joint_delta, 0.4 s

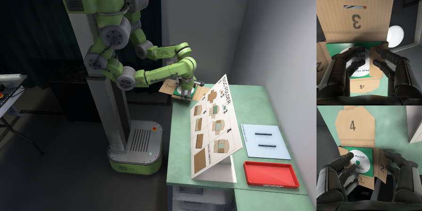R joints -7 -43 75 76 157 122 -104, 411 -74 885, 11 35 -93, -27 -89 -36, 72, tips 18 -44 147, 18 44 147, -18 51 146, -18 -44 147. L joints -31 -23 48 89 111 151 39, 369 47 847, 3 9 -100, 29 95 10, 23, tips 19 22 145, 18 -18 145, -18 -17 145, -18 17 145. Torso joints 718. Base. Camera 370 -1000 1677, -11 70 -70, 99 12 -4

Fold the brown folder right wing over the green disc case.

R552481487509520489454501t500500500i500500500m500488500r500500500 L505504480509519485512510t500502502i500491502m500491502r500510502 B500500500
